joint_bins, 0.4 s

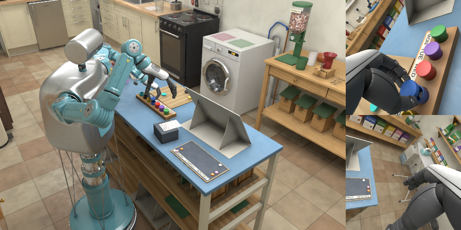R joints 114 38 -55 89 75 -113 44, 489 -231 487, 0 0 -100, 100 0 0, 96, tips 15 -12 123, 21 106 124, 4 106 125. L joints 95 113 -116 137 41 -45 52, 307 437 78, 0 0 -100, -99 -17 0, 28, tips 15 -25 124, 24 -68 125, 6 -67 125. Torso joints 369. Base. Camera 703 -1304 1090, -12 83 -55, 99 15 0

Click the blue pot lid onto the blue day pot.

128 128 128 128 128 128 128 255 128 128 128 128 128 128 128 128 128 129 125 121 126 119 131 134 35 128 128 128 128 128 128 128 128 128 128 128 128 128
